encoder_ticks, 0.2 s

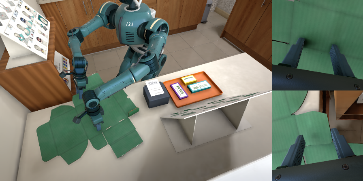R joints 85 1 -84 67 -117 82 -97, 581 55 33, 39 3 -92, -27 -95 -14, 51. L joints 100 31 -116 55 -72 70 5, 633 280 16, 14 -4 -99, -26 -96 0, 50. Torso joints 238. Base. Camera 727 689 717, -44 -45 -78, -67 74 -4
3015,2058,1091,2807,718,2986,950,51,3186,2401,733,2675,1233,2850,2107,50,238,0,0,2048

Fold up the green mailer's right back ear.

3045,2004,1097,2733,736,3010,919,50,3168,2396,732,2665,1235,2842,2097,50,237,0,0,2048
